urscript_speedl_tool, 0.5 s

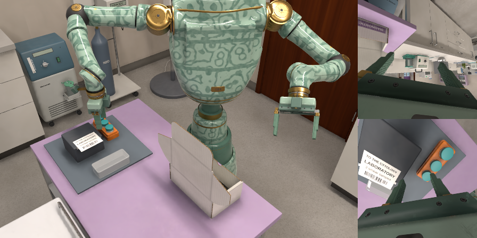R -312 800 998, -1 100 0, 4 0 100, 62. L 374 707 806, -18 62 -76, 90 -21 -39, 110. Base. Camera 911, 0 62 78, 100 1 0

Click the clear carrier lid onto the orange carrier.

speedl(in_tool([-0.069, -0.196, 0.000, 0.00, 0.00, -0.95]), a=5) # right
rq_move(82) # right
speedl(in_tool([0.000, 0.000, 0.000, 0.00, 0.00, 0.00]), a=5) # left
rq_move(0) # left
set_base([0.000, 0.000, 0.000])
